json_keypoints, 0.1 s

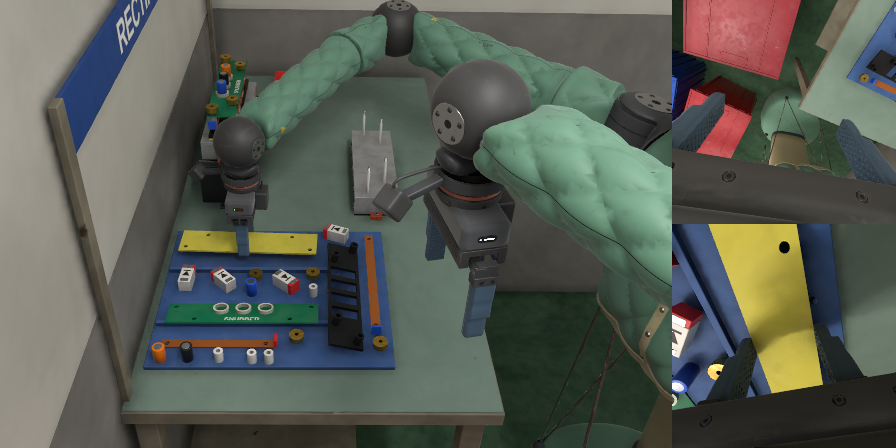R 789 -326 38, 0 0 -100, -23 -97 0, 57. L 607 208 368, 0 0 -100, 0 -100 0, 110. Base. Camera 853 729 876, -17 -77 -61, -98 21 2
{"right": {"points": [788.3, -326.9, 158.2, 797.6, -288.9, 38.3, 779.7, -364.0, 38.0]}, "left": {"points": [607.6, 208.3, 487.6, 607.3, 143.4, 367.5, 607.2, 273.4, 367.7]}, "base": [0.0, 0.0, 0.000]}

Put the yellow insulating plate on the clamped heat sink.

{"right": {"points": [764.3, -336.8, 201.3, 775.2, -304.4, 81.4, 753.9, -368.3, 81.1]}, "left": {"points": [607.2, 208.8, 487.7, 607.0, 143.9, 367.7, 606.9, 273.9, 367.8]}, "base": [0.0, 0.1, 0.000]}
